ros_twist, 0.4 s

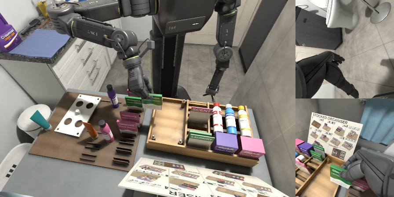R 454 -255 982, 13 48 -87, 91 -41 -9, 0, tips 12 30 105, 13 50 106, 5 37 59, -8 34 52, -18 33 48. L 83 318 392, -47 -15 -87, 25 -97 3, 81, tips 13 10 103, 18 -89 104, 3 -90 105, -11 -90 102, -24 -88 86. Base. Camera 822 -338 1428, -62 12 -78, 24 97 -4

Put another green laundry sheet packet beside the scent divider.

right_twist: {linear: {x: 0.109, y: 0.185, z: 0.096}, angular: {x: -0.02, y: -0.04, z: -0.03}}
right_gripper: {position: 0.000}
right_thumb: {thumb_x: 0.000, thumb_y: 0.000, thumb_z: 0.000}
right_index: {index_x: 0.000, index_y: 0.000, index_z: 0.000}
right_middle: {middle_x: 0.000, middle_y: 0.000, middle_z: 0.000}
right_ring: {ring_x: 0.000, ring_y: 0.000, ring_z: 0.000}
right_little: {little_x: 0.000, little_y: 0.000, little_z: 0.000}
left_twist: {linear: {x: 0.000, y: 0.000, z: 0.000}, angular: {x: 0.00, y: 0.00, z: 0.00}}
left_gripper: {position: 0.081}
left_thumb: {thumb_x: 0.000, thumb_y: 0.000, thumb_z: 0.000}
left_index: {index_x: 0.000, index_y: 0.000, index_z: 0.000}
left_middle: {middle_x: 0.000, middle_y: 0.000, middle_z: 0.000}
left_ring: {ring_x: 0.000, ring_y: 0.000, ring_z: 0.000}
left_little: {little_x: 0.000, little_y: 0.000, little_z: 0.000}
cmd_vel: {linear: {x: 0.000, y: 0.000}, angular: {z: 0.000}}
